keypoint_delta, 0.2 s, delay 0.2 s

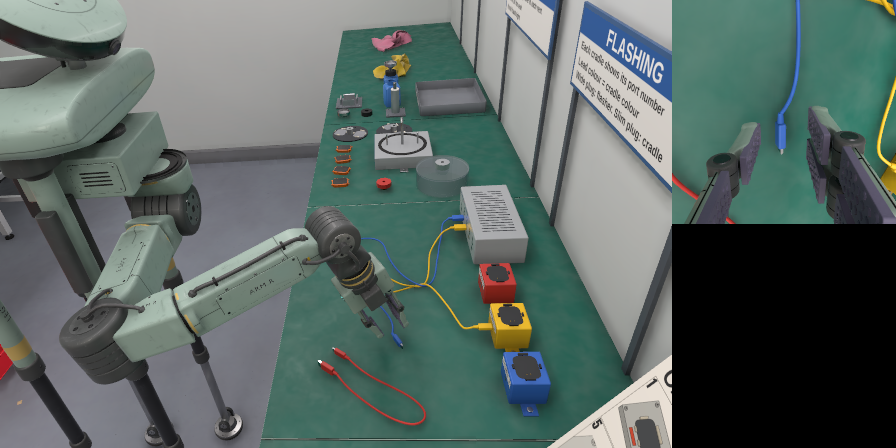R 31 675 649, 32 94 14, 86 -35 38, 35. Base. Camera 1525, -5 57 82, 100 9 0

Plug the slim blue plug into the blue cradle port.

R489525495537487516498497498 B500500500
